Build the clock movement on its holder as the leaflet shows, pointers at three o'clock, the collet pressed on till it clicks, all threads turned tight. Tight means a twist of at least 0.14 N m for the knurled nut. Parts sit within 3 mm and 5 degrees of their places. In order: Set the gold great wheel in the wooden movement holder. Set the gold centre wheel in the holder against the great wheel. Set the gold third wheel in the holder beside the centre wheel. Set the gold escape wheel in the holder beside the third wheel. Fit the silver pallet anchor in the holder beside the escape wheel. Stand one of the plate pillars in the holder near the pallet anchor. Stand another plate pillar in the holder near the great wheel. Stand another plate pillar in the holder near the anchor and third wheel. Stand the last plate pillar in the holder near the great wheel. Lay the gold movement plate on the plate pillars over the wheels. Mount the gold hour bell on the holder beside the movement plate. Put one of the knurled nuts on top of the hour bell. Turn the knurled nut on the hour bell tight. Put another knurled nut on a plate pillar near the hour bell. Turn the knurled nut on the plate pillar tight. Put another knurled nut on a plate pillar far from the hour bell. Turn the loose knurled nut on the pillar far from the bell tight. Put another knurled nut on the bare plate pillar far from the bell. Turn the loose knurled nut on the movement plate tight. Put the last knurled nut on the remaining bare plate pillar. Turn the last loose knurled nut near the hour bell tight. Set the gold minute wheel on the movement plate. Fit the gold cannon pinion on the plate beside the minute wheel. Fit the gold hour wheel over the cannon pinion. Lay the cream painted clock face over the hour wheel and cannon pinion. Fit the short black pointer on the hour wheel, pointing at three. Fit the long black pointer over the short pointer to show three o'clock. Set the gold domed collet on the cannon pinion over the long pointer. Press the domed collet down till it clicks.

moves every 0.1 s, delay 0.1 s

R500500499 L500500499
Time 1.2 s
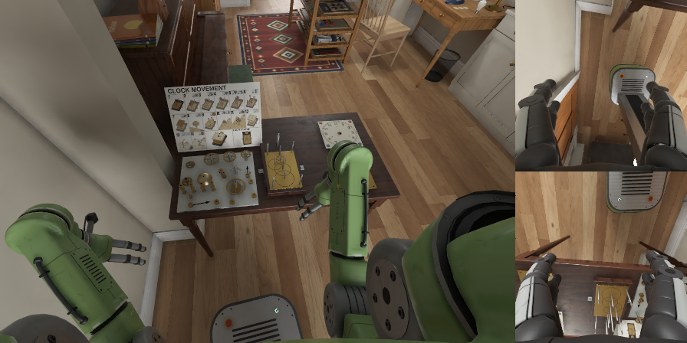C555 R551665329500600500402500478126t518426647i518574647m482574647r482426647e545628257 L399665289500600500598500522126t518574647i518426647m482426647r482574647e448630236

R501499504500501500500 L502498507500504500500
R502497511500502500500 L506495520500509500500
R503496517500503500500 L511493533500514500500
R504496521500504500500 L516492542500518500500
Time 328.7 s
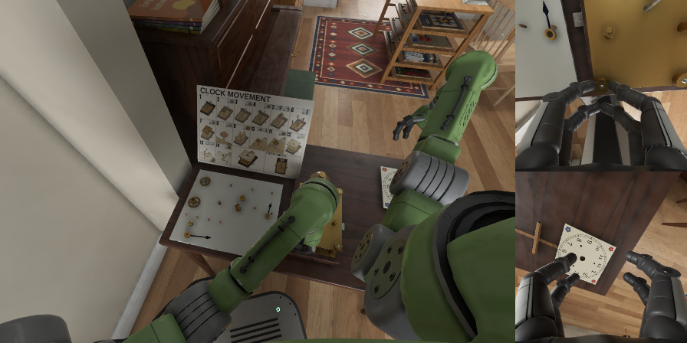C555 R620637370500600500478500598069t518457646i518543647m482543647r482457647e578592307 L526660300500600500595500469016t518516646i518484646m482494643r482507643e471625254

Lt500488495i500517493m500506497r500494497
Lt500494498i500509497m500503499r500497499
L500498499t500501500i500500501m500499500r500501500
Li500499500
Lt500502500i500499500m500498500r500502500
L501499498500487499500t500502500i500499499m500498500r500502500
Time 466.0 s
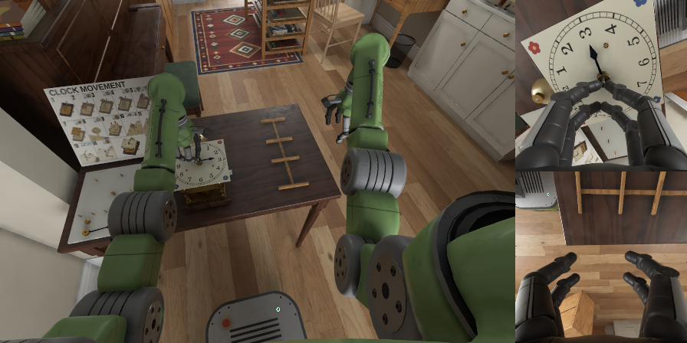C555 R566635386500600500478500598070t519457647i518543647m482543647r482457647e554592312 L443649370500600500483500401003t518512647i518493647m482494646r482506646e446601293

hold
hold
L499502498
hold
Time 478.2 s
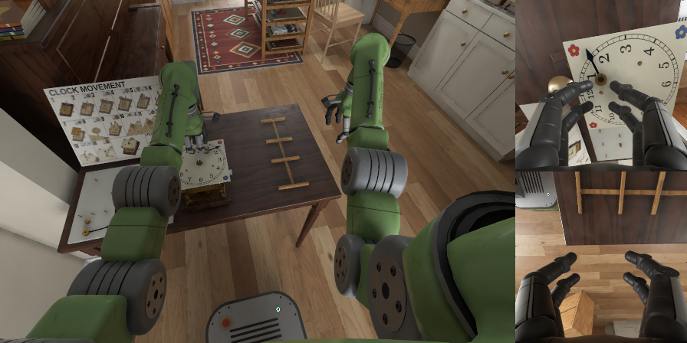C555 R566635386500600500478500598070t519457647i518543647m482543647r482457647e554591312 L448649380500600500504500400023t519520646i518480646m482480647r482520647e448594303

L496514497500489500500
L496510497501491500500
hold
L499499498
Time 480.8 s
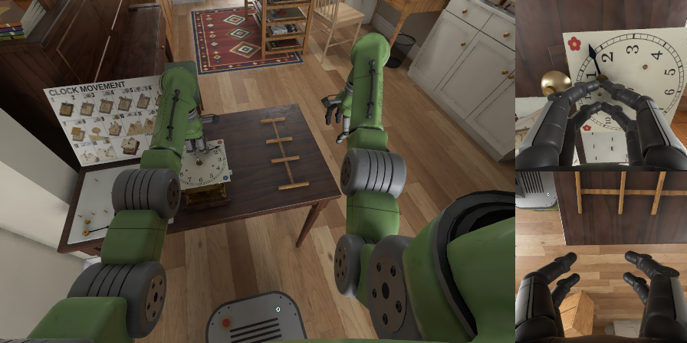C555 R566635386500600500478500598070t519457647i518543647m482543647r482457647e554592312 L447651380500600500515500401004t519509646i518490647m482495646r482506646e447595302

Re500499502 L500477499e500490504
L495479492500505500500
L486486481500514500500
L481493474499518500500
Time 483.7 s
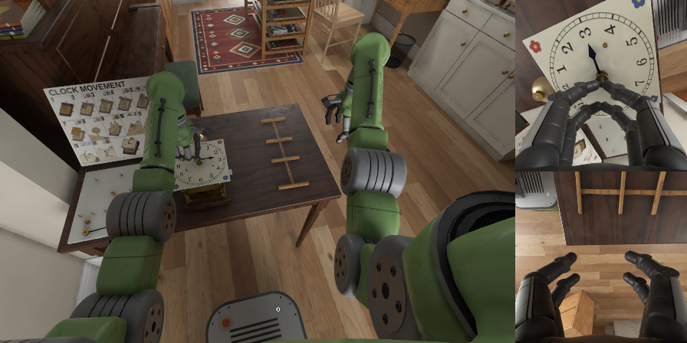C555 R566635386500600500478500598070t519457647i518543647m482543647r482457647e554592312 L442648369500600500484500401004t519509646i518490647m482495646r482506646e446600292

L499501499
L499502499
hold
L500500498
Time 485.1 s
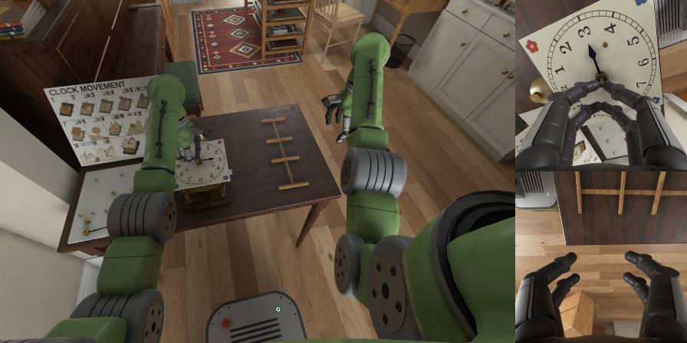C555 R566634386500600500478500598070t519457647i518543647m482543647r482457647e554592312 L442650369500600500484500401004t519509646i518490647m482495646r482506646e446601293

hold
L500500499
hold
L500501499
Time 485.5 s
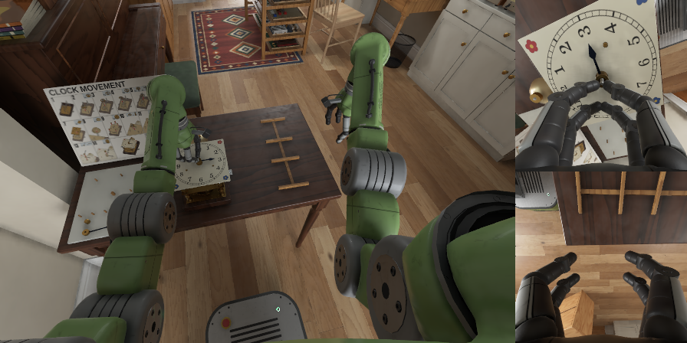C555 R566634386500600500478500598070t519457647i518543647m482543647r482457647e554592312 L442650369500600500484500401004t519509646i518490647m482495646r482506646e446601293

L499501499
hold
hold
L500501498
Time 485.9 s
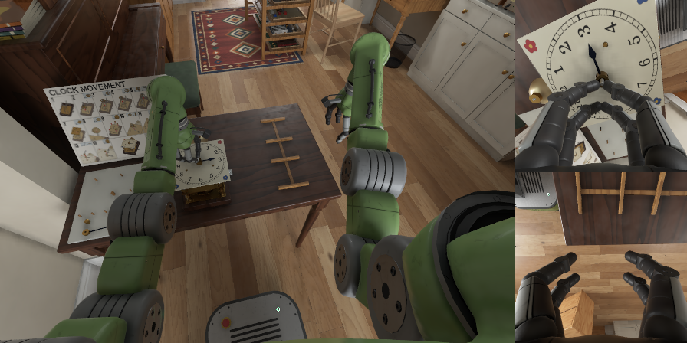C555 R566635386500600500478500598070t519457647i518543647m482543647r482457647e554592312 L442650369500600500484500401004t519509646i518490647m482495646r482506646e446601293

L500502498
L499502499
L499502499
hold
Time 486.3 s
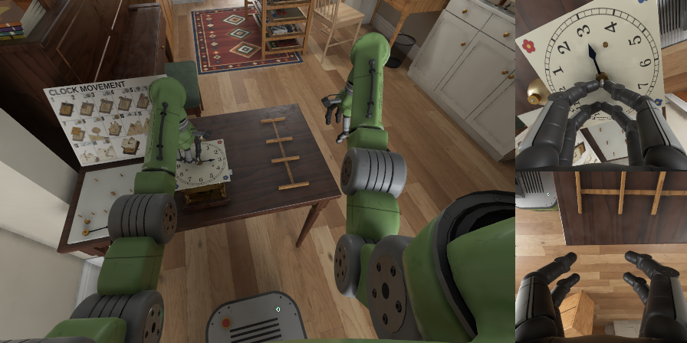C555 R566634386500600500478500598070t519457647i518543647m482543647r482457647e554592312 L442651369500600500484500401004t519509646i518490647m482495646r482506646e446602292

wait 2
Lt500493497i500512495m500509496r500491496
L500500499t500500498i500504497m500500498r500500498
Lt500508500i500494500m500489501r500510501
Lt500510500i500490500m500486501r500513501
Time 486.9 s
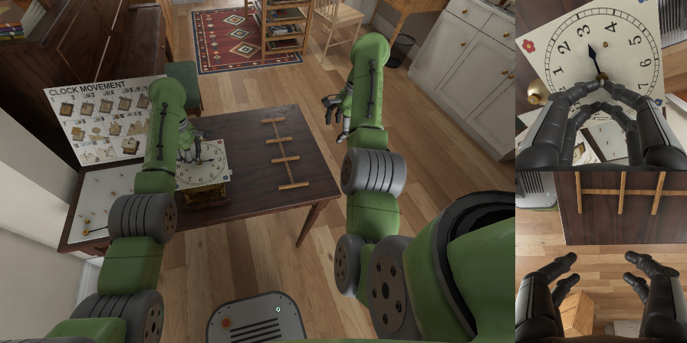C555 R566635386500600500478500598070t519457647i518543647m482543647r482457647e554592312 L442651369500600500484500401004t519510646i518490646m482494646r482507645e446602293

Lt500510501i500489501
L499498498i500494501
L499495498t500501500
L499491498
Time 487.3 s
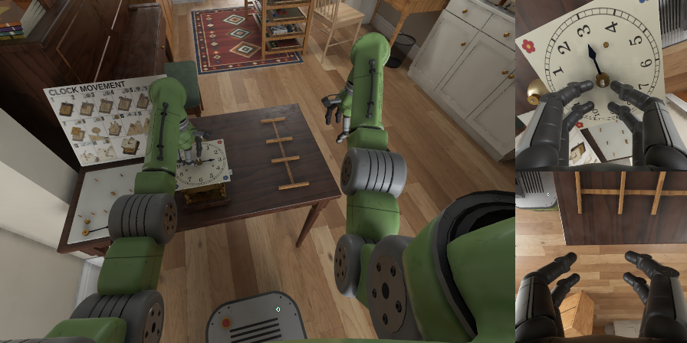C555 R566635386500600500478500598070t519457647i518543647m482543647r482457647e554592312 L442651369500600500484500401025t519521646i518480646m482481647r482519646e446602292

L499487499
L500485499
L500489498
hold
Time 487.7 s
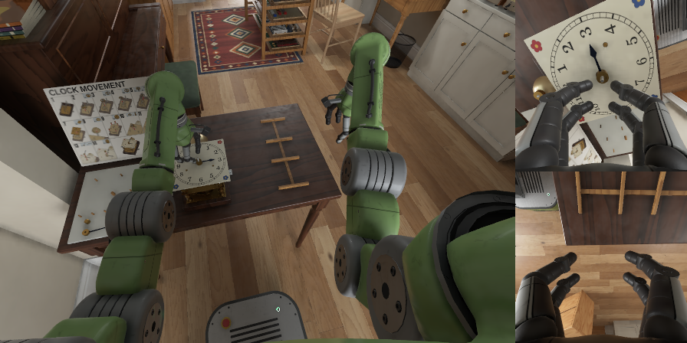C555 R566635386500600500478500598070t519457647i518543647m482543647r482457647e554592312 L442647369500600500484500401025t519520646i518480647m482481647r482520646e446599293

L499499499
hold
L499498499
L500488498
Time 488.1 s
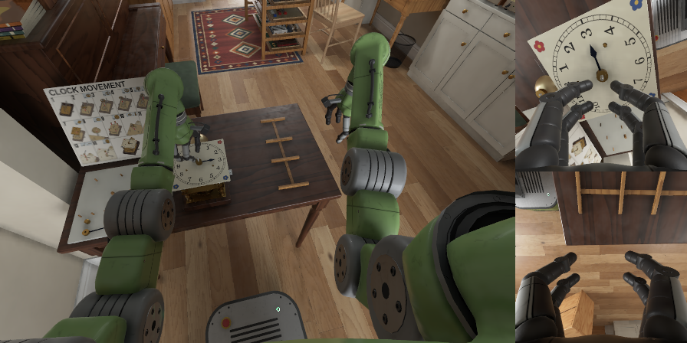C555 R566635386500600500478500598070t519457647i518543647m482543647r482457647e554592312 L442646369500600500484500401025t519520646i518480647m482481647r482520647e446598293

Re500499502 L498480497500499500500e498491503
L487488490500493500500e494497496
L474503482500487499500e489506488
L464513476500482499500e485512482
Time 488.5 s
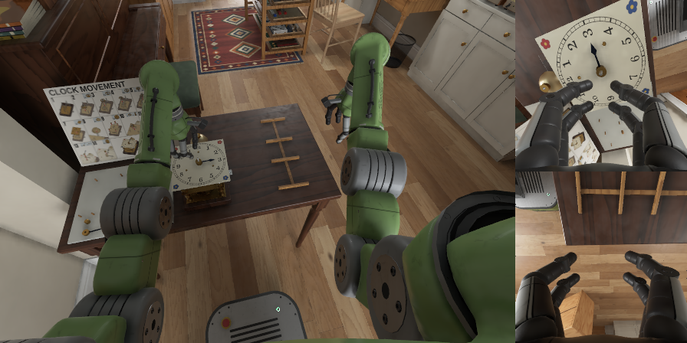C555 R566635386500600500478500598070t519457647i518543647m482543647r482457647e554592312 L440641367499600500488500401025t519520646i518480647m482481647r482520646e445597292

L459515473500479500500e484514480
L457516472499478500500e485513480
L458516472499479500500
L459516473500479500500
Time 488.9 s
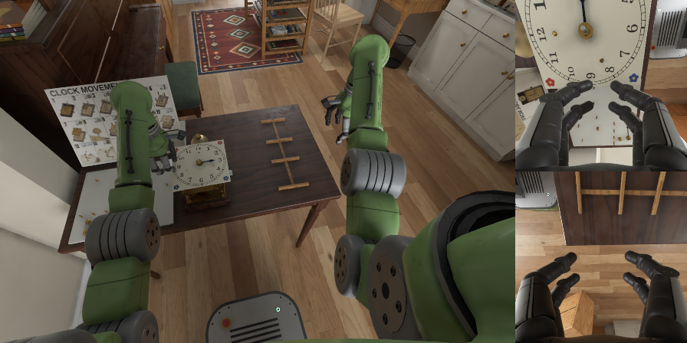C555 R566635386500600500478500598070t519457647i518543647m482543647r482457647e554592312 L424648357500600500518500402025t519520646i518480647m482481647r482520646e439603283

L460515473500478501500
L460515472499478501500
L460516472499478500500
L460516473500478500500
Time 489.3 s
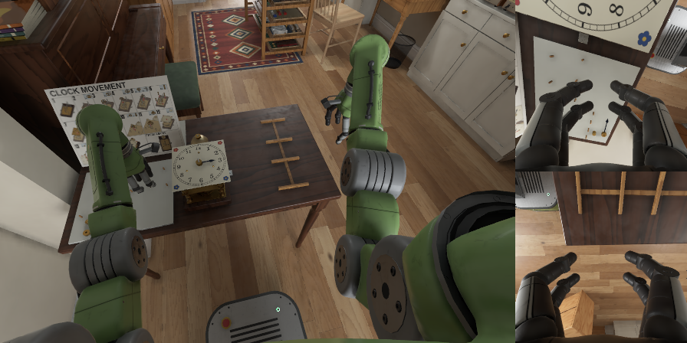C555 R566635386500600500478500598070t519457647i518543647m482543647r482457647e554592312 L406655345500600500548500412025t519520646i518480647m482481647r482520646e433607274

L461515473500478501500
Re500499502 L461515473500479501500e489511489
L461516473500479500500
L461515474500478500500
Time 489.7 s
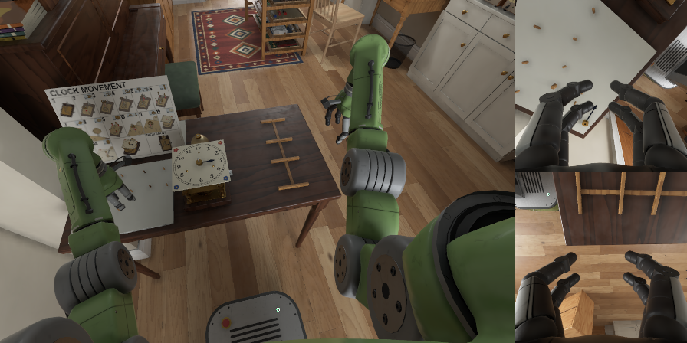C555 R566635386500600500478500598070t519457647i518543647m482543647r482457647e554592312 L389661334500600500574500433025t519520646i518480647m482481647r482520646e428610268

L462515474500478501500
L462516474500479501500
L462516474500479501500
L462515475500478501500
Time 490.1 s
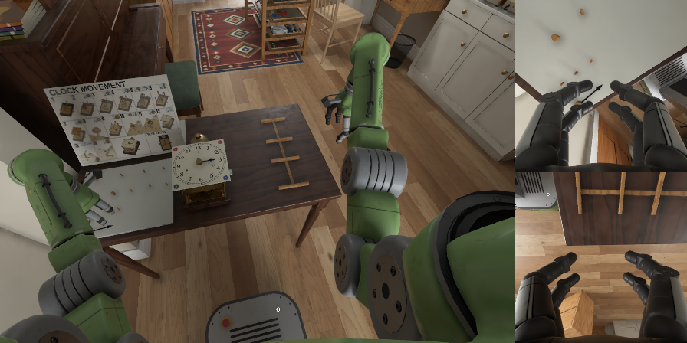C555 R566635386500600500478500598070t519457647i518543647m482543647r482457647e554591312 L372668323501600500592500460025t519520646i518480647m482481647r482520646e422612264

L464514476500479501500
L470512480500483501500
L478509485500488501500
L489509492500493501500
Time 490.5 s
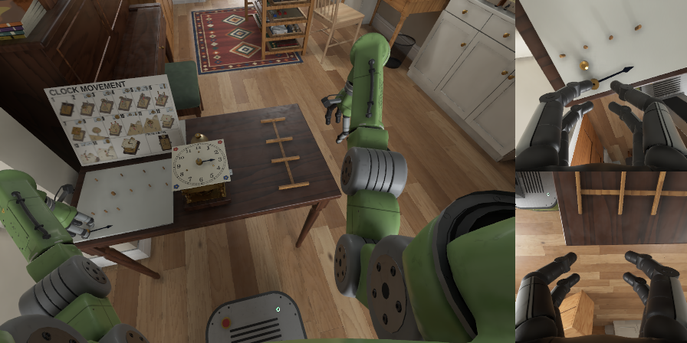C555 R566635386500600500478500598070t519457647i518543647m482543647r482457647e554591312 L357674313500600500599500490025t519520646i518480647m482481647r482520646e416613263

L498510497
L501506499
hold
hold
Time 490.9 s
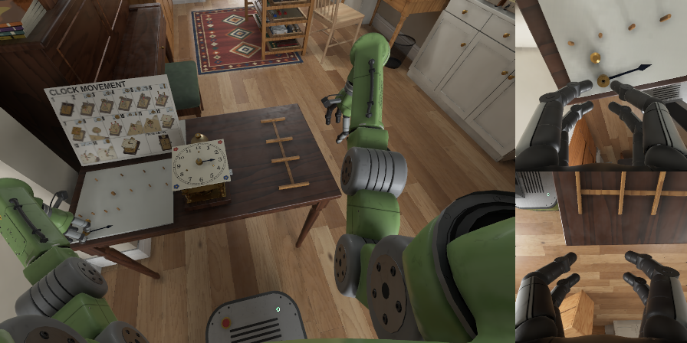C555 R566635386500600500478500598070t519457647i518543647m482543647r482457647e554591312 L354678311500600500600500496025t519520646i518480647m482481647r482520646e414614262

hold
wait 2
L501500500
hold
L501499500
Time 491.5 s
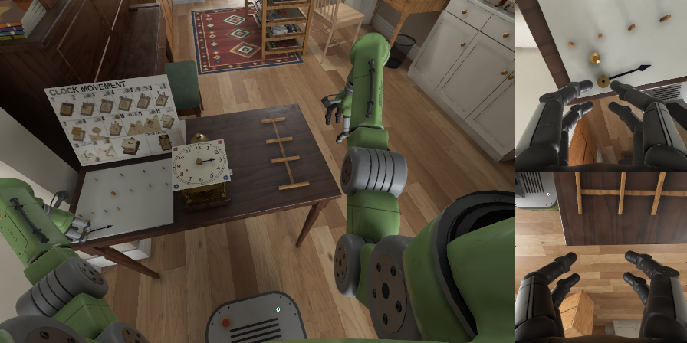C555 R566635386500600500478500598070t519457647i518543647m482543647r482457647e554591312 L354678311500600500600500496025t519520646i518480647m482481647r482520646e414614262

hold
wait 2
L502504496
L502509493
L502507494
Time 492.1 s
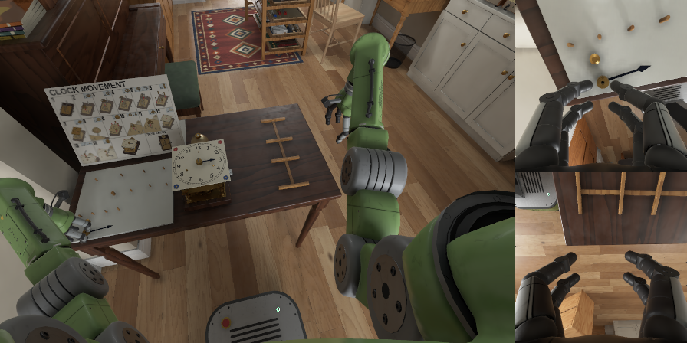C555 R566635386500600500478500598070t519457647i518543647m482543647r482457647e554591312 L355679311500600500600500496025t519520646i518480647m482481647r482520646e415615262

hold
hold
hold
L500499500
hold
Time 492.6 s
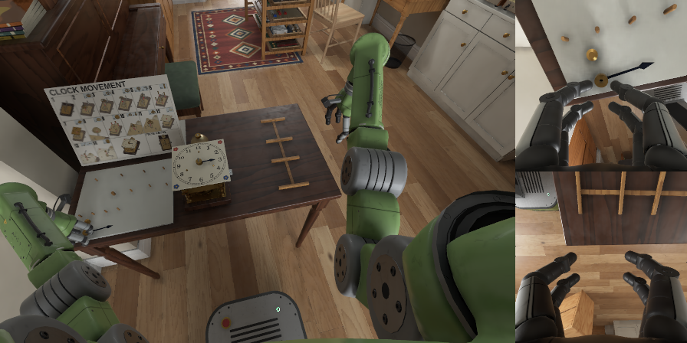C555 R566635386500600500478500598070t519457647i518543647m482543647r482457647e554591312 L355681310500600500600500496025t519520646i518480647m482481647r482520646e415616261

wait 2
Lt500496500i500506500m500505500r500495500
hold
Lt500496500i500506500m500505500r500495500
Lt500496500i500506500m500506500r500495500
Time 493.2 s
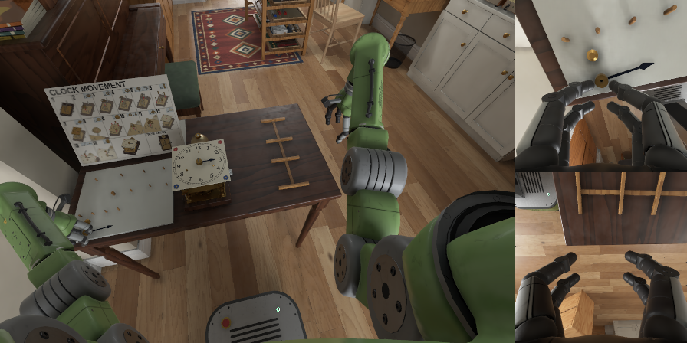C555 R566635386500600500478500598070t519457647i518543647m482543647r482457647e554591312 L355681310500600500600500496018t519517646i518484647m482484647r482517647e415616261

Lt500496500i500506500m500506500r500495500
Lt500496500i500506499m500506500r500495500
Lt500496500i500507499m500506500r500495500
Lt500496500i500506499m500506499r500495500
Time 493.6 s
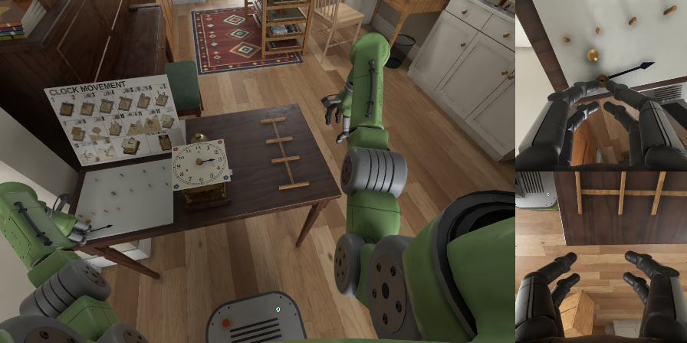C555 R566635386500600500478500598070t519457647i518543647m482543647r482457647e554591312 L355681310500600500600500496007t519512646i518489647m482490647r482511647e415616261

Lt500496501i500501500m500504500r500495500
Lt500498499i500504498m500504498r500497498
Lt500495497i500510496m500508496r500492496
Lt500492495i500515493m500513493r500488493
hold
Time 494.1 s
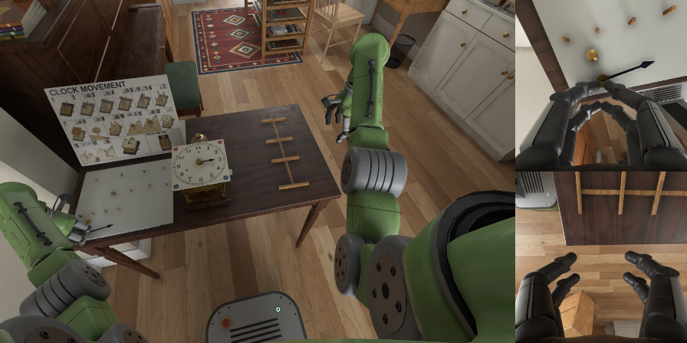C555 R566635386500600500478500598070t519457647i518543647m482543647r482457647e554591312 L355681310500600500600500496003t519511647i518492647m482495646r482507646e415616261

hold
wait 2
L500495499
L500488499
L500480500
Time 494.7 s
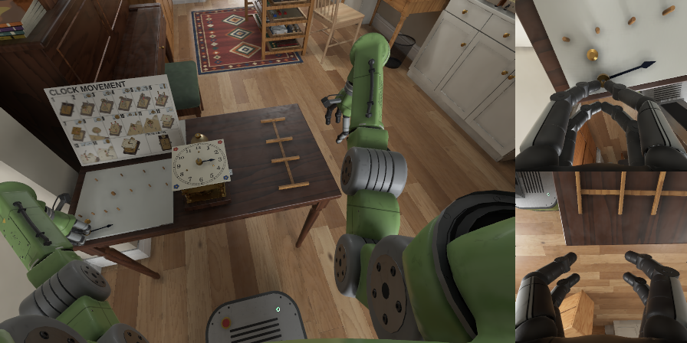C555 R566635386500600500478500598070t519457647i518543647m482543647r482457647e554591312 L355680310500600500600500496003t519511647i518492647m482495646r482507646e415615261

Re500499501 L501476499e499494502
L505478502500508500500
L513485508500522500500
L520489515500535499500
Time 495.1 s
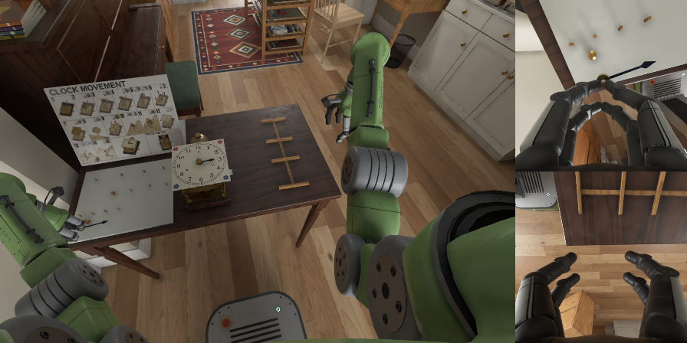C555 R566634386500600500478500598070t519457647i518543647m482543647r482457647e554591312 L356670311499600500599501487003t519511647i518492647m482495646r482507646e416613261

L525489519500544499500
L527488521500547500500
L529488522500548500500
L530488523500548499500
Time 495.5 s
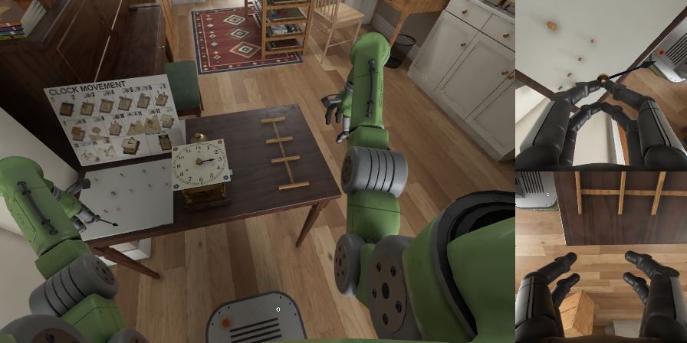C555 R566634386500600500478500598070t519457647i518543647m482543647r482457647e554591312 L367666320499600500571501429003t519511647i518492647m482495646r482507646e420613263

L531488524500548500500
L532488525500548500500
L533488525500548499500
L534488525499548499500
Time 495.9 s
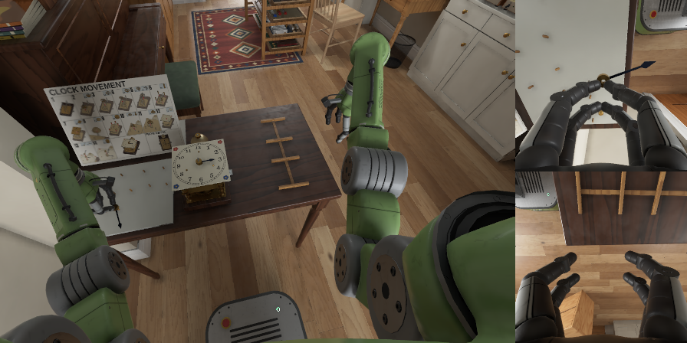C555 R566634386500600500478500598070t519457647i518543647m482543647r482457647e554591312 L381661331499600500505500400003t519511646i518492647m482495646r482507646e424613268

L536488524500548500500
L537487524500548500500
L538487523500548499500
L539488522500548499500
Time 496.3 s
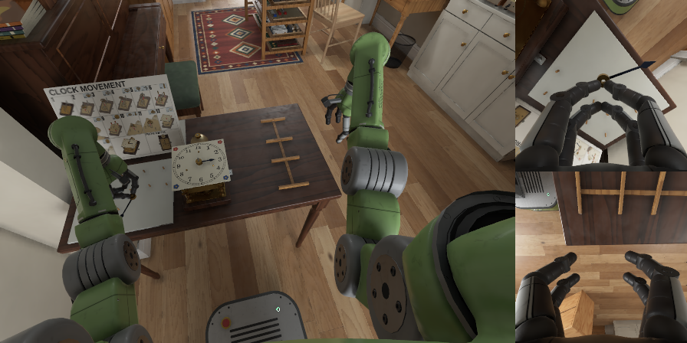C555 R566634386500600500478500598070t519457647i518543647m482543647r482457647e554591312 L396656342499600500438499422003t519511646i518492647m482495646r482507646e429612273

L540488521500548499500
L540487520500548499500
Re500504503 L540488519500548500500e514491514
L541489517500548500500e515488512
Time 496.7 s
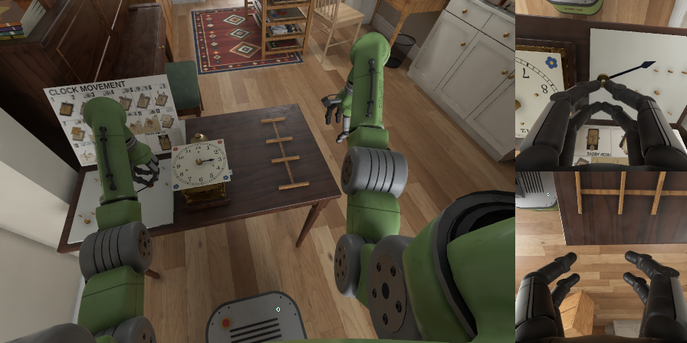C555 R566634386500600500478500598070t519457647i518543647m482543647r482457647e554591312 L414651351500600499401500483003t519511646i518492647m482495646r482507646e434610279

L542488516500548499500e515489512
L541489515500548499500e515490514
L540490514501548499500e515492513
L540489513501548499500e516490512
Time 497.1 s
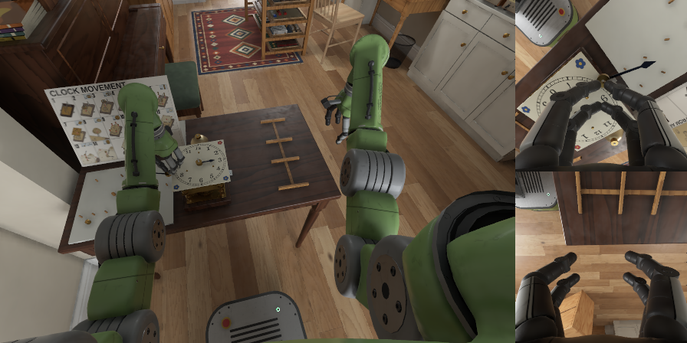C555 R566635386500600500478500598070t519457647i518543647m482543647r482457647e554593312 L431647359500600499415500553003t519511646i518492647m482495646r482507646e440606285

L539489511500548500500e516490512
L536490510500547500500e515491512
L534492509501547499500e514494511
L530494508501542499500e513495510
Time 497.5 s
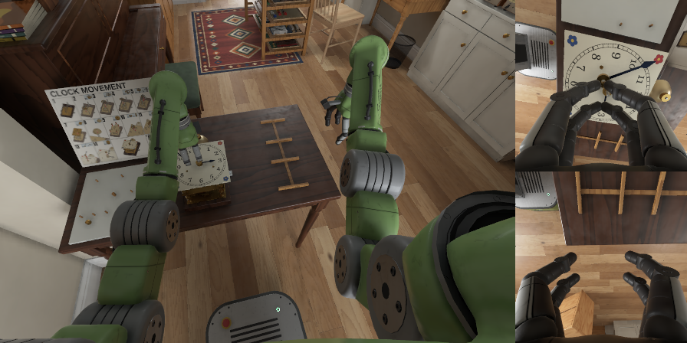C555 R566636386500600500478500598070t519457647i518543647m482543647r482457647e554593312 L448644364499600499471501596003t519511646i518492647m482495646r482507646e447602289

L523495506500533500500e510495509
L514500503500521500500e507498505
L506508500501510499500e502505501
Re500499502 L500510499e500509500
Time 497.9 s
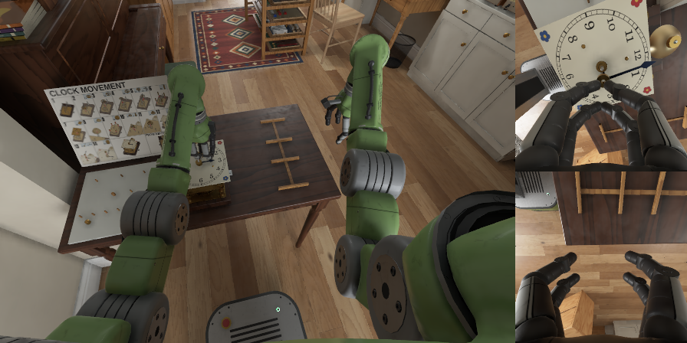C555 R566635386500600500478500598070t519457647i518543647m482543647r482457647e554593312 L457643367499600499513501599003t519511646i518492647m482495646r482507646e452600292

L498505498
L499500499
hold
hold
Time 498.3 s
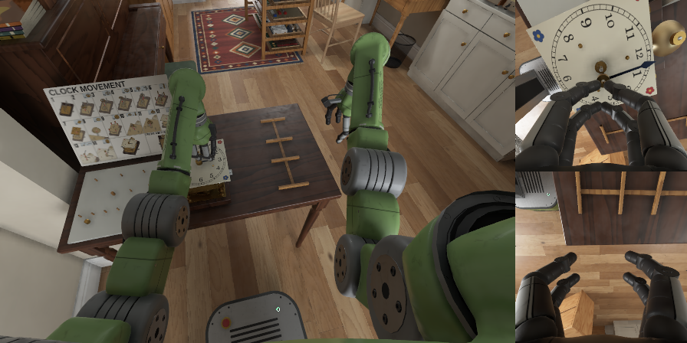C555 R566634386500600500478500598070t519457647i518543647m482543647r482457647e554592312 L457644367500600500514500599003t519511646i518492647m482495646r482507646e452601292

hold
L499499498
L498499497
hold
hold
